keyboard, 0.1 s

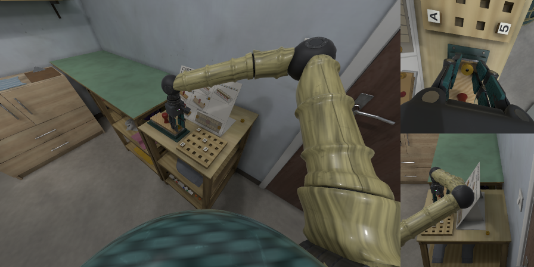R -123 494 548, 0 100 0, -71 0 -70, 35. Head -5 46. Camera 566, 0 71 70, 100 0 0

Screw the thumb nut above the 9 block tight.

> x21
